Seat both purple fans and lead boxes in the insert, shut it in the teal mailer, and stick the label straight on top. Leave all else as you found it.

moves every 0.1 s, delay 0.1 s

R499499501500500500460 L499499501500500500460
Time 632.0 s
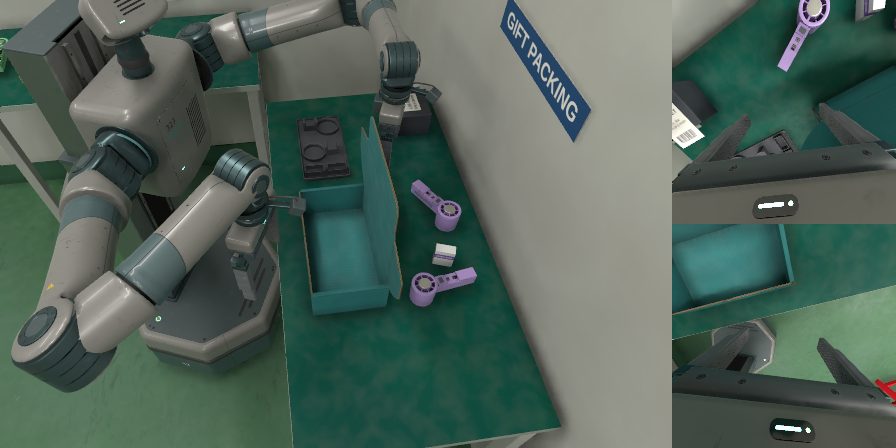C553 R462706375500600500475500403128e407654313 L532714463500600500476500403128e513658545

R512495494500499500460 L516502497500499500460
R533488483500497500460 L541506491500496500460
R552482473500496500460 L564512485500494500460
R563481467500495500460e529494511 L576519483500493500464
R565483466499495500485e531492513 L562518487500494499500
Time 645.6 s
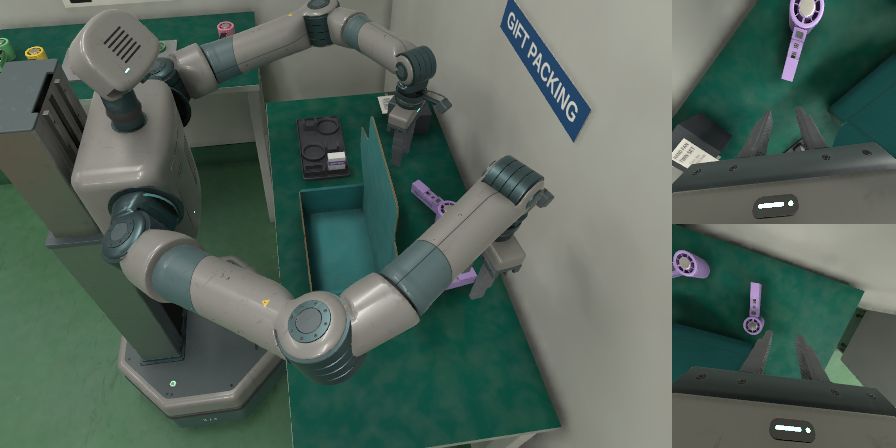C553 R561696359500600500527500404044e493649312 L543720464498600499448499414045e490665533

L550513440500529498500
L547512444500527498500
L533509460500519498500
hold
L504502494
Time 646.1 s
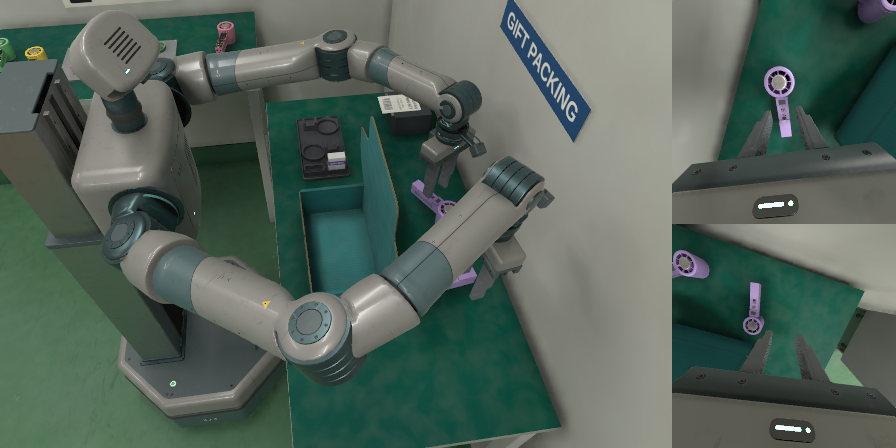C553 R561696359500600500527500404044e493649312 L562725442498600500421498439045e499667500

L500500500
hold
hold
L499510500
L499521502
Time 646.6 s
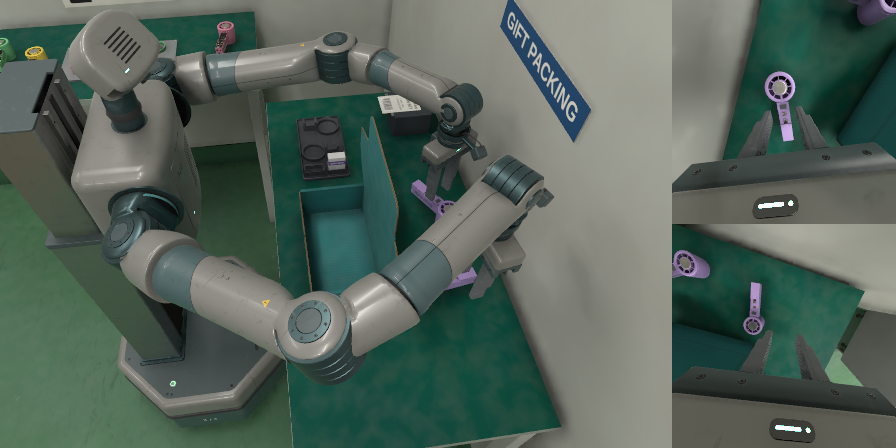C553 R561696359500600500527500404044e493649312 L562725441500600500420500439045e499668498

L499529503
L499530503500500500495
L499526501
L498519500500500500495
L498511500e500505498
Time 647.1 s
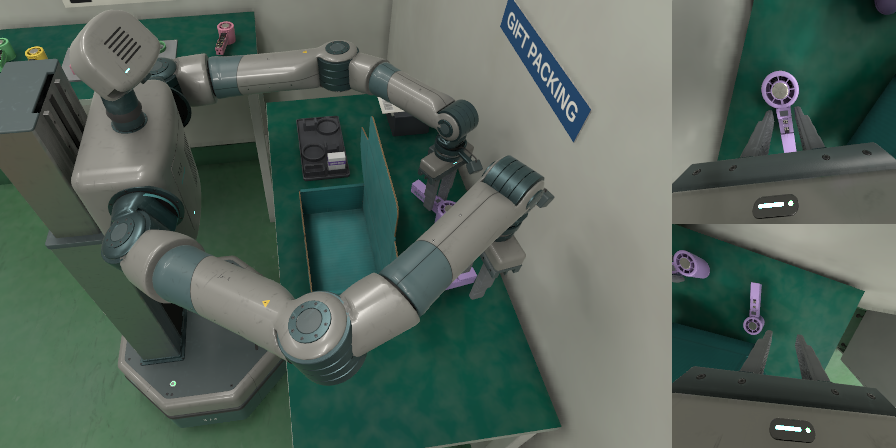C553 R561696359500600500527500404044e493649312 L562737442500600500420500440034e500674499

L499504501500500500495
hold
L499499501500500500495
hold
L499499500500500500495
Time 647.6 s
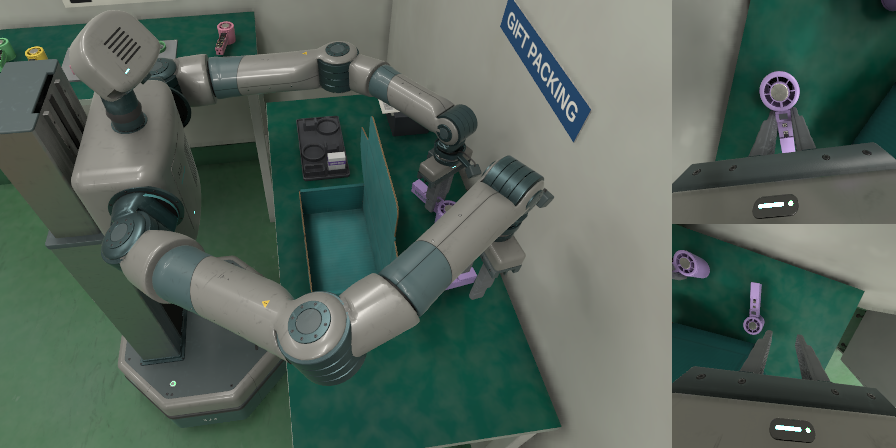C553 R561696359500600500527500404044e493649312 L562739442499600500420499440025e500675499

hold
L498499501500500500495
hold
hold
hold
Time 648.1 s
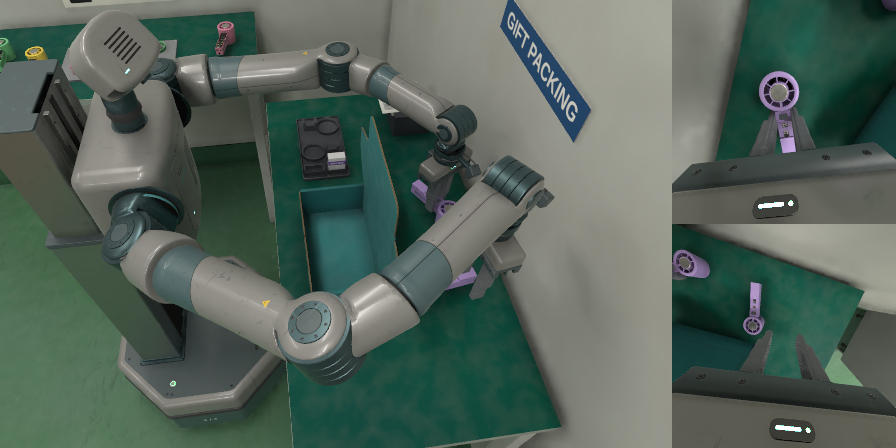C553 R561696359500600500527500404044e493649312 L562739441500600500420500440024e500675499

hold
hold
L498498501
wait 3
L498472501
L495448504
L483436517499503499500
L468444532500507499500e490472544
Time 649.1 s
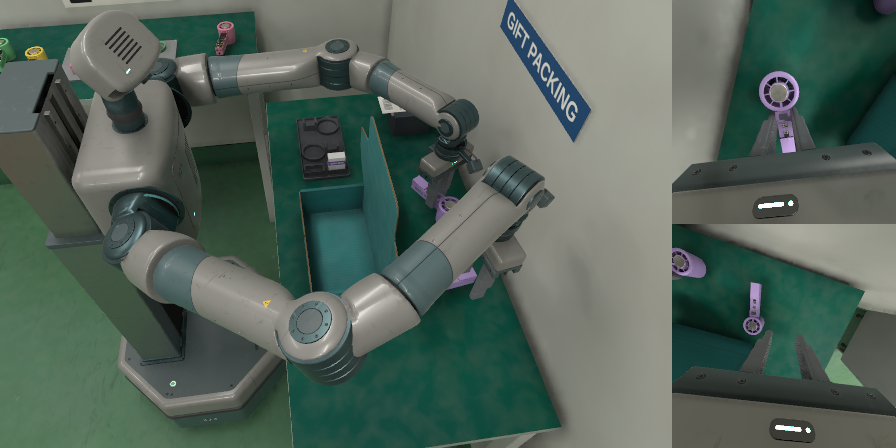C553 R561696359500600500527500404044e493649312 L562732442499600500420499440024e500671500

L456462547500509500500e485481564
L449476555500511501500e480489572
L445486559500511501500e476497574
L443490559500511501500e472500572
L442491559500511501500e467502571
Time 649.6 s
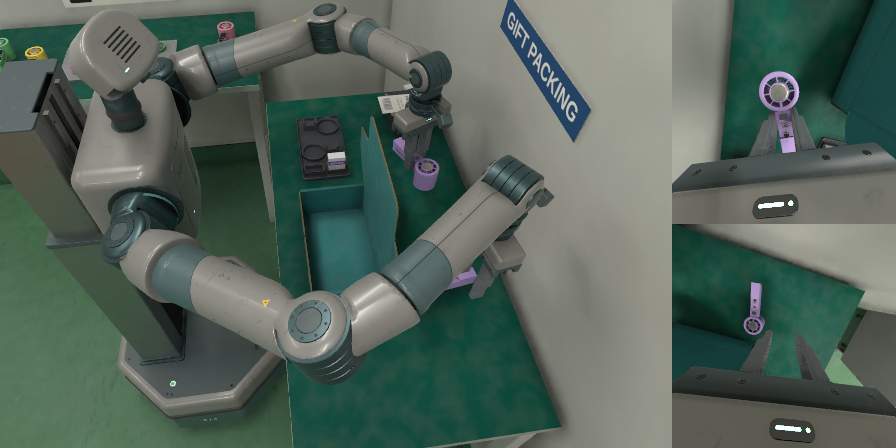C553 R561695359500600500527500404044e493649312 L546716459501600500414501450024e493663525

L442491558500512502500e464503567
L441494557500512502500e461505564
L439497555500512502500e458507561
L437501552500511501500e455508558
L434504549500511501500e452509555
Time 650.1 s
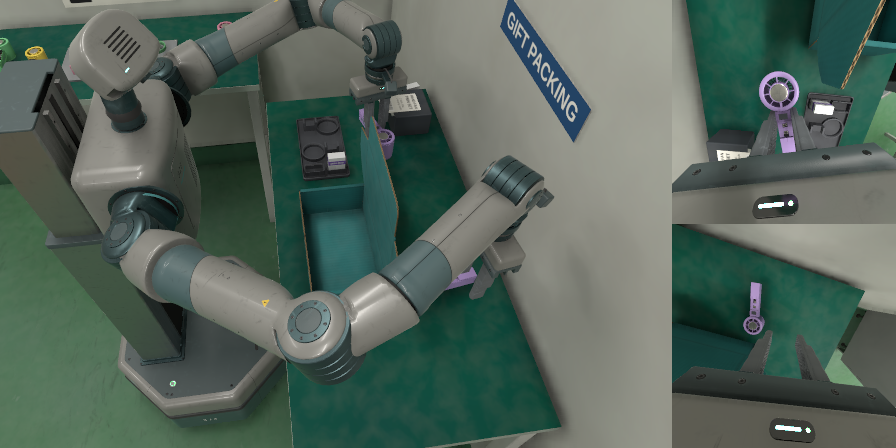C553 R561696359500600500527500404044e493649312 L522714483501600500406500465024e477664554

L431509545500511501500e450511551
L429513540500512501500e449514547
L428518535500512501500e448515543
L431521530500511501500
L450516520
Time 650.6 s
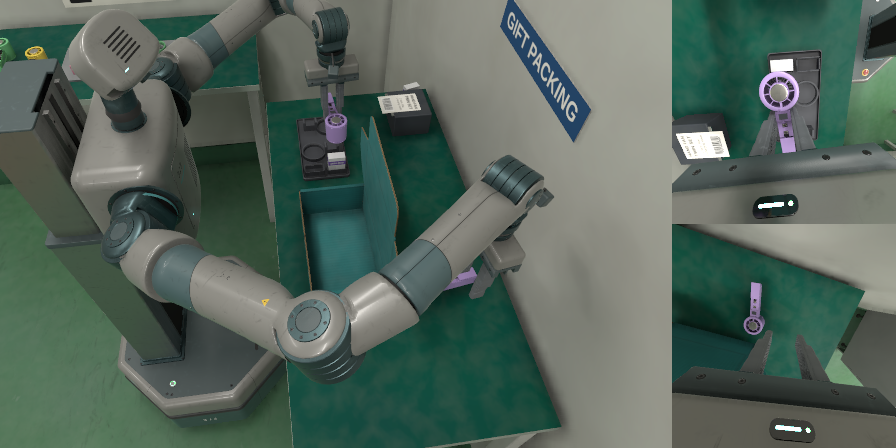C553 R561695359500600500527500404044e493649312 L497717500501600500402501479024e456668575

L473509510500504502500
hold
L498500499500501501500
L499499499
hold
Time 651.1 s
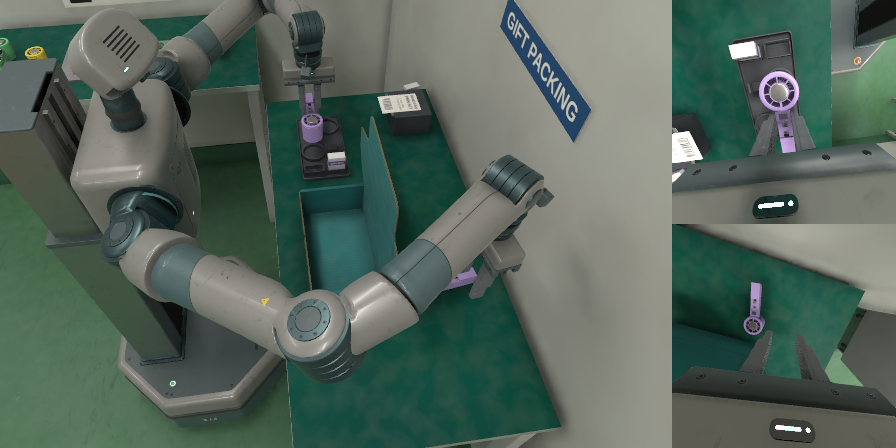C553 R561696359500600500527500404044e493649313 L482722507499600500401499487024e447671582

L498505500
L499517500
L499527500
L499532500
L499529499
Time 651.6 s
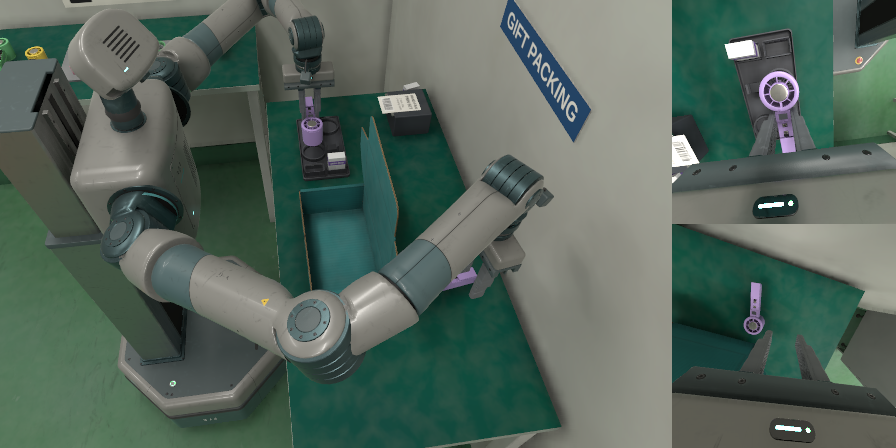C553 R561695359500600500527500404044e493649312 L482726507500600500401500488024e447673582

L499524500
L499517500
L499512500
L499507500
hold
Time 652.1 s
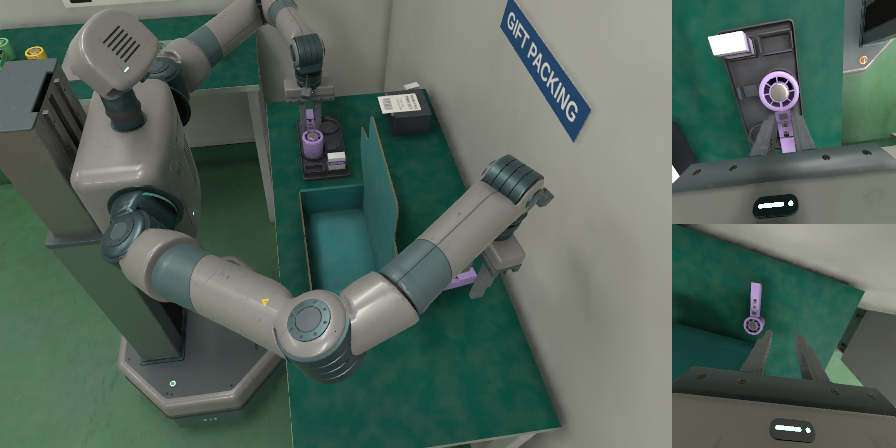C553 R561695359500600500527500404044e493649312 L482737507500600500401500488024e446679583

L499501499500500500512
hold
hold
L499499500
hold
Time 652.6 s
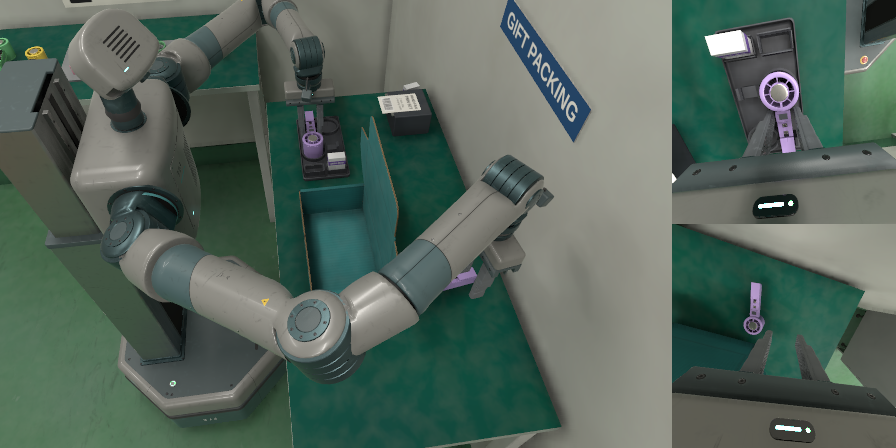C553 R561695359500600500527500404044e493649312 L482738506500600500401500488036e446680583

hold
hold
hold
L500499499
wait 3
L504477503500497500500
L511456507500491500500e501475498
L528449518500480500500
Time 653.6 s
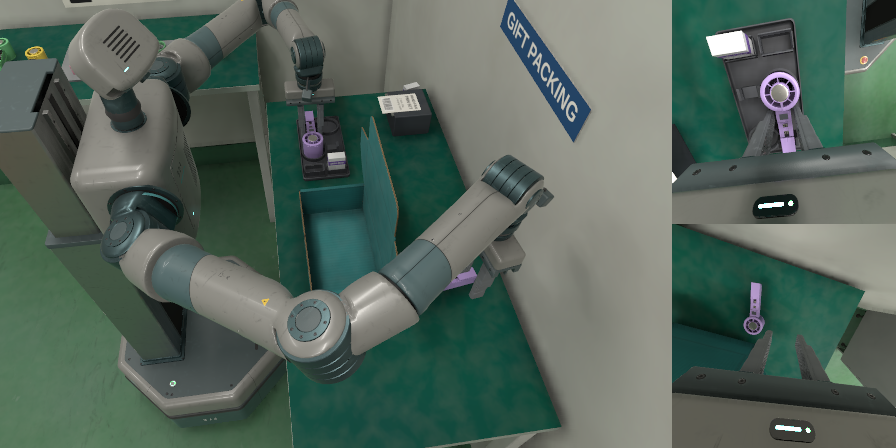C553 R561695359500600500527500404044e493649312 L482738506499600500401499488036e447679583

L543459528500469500500
L555473536500461500500
L560482540500458500503
L562486541501457499500
L562488542501457499500
